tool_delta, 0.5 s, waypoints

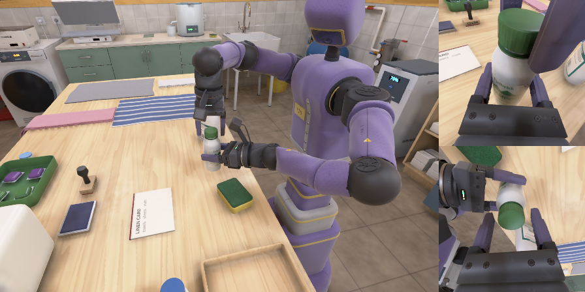R -27 312 528, 0 100 1, -100 0 3, 51. L -31 382 529, -90 18 39, 39 0 92, 47. Camera 493, -1 57 82, 100 1 0

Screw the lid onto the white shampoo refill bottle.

R500499484500500501500 L488503505500500500490
